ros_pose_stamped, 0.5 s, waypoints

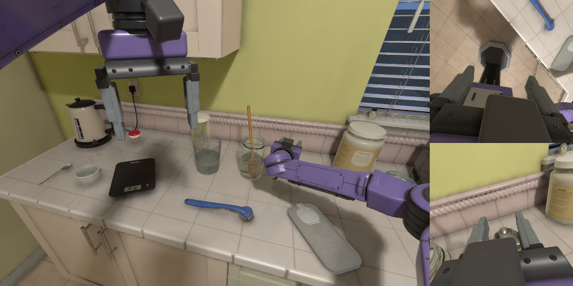R 675 -528 165, 65 -75 -11, -76 -66 1, 50. L 423 -39 431, 0 0 -100, 0 -100 0, 94. Head -19 30. Camera 136 -30 559, 82 -28 -51, -33 -95 0
right_pose: {position: {x: 0.6755, y: -0.5280, z: 0.1654}, orientation: {x: 0.679, y: -0.308, z: 0.605, w: 0.278}}
right_gripper: {position: 0.0497}
left_pose: {position: {x: 0.4227, y: -0.0387, z: 0.4312}, orientation: {x: 1.000, y: 0.000, z: 0.000, w: 0.000}}
left_gripper: {position: 0.0940}
head: {pan: -0.332, tilt: 0.530}

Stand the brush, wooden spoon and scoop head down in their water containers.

right_pose: {position: {x: 0.6368, y: -0.4368, z: 0.1681}, orientation: {x: 0.813, y: -0.151, z: 0.504, w: 0.251}}
left_pose: {position: {x: 0.4225, y: -0.0386, z: 0.4314}, orientation: {x: 1.000, y: 0.000, z: 0.001, w: 0.001}}
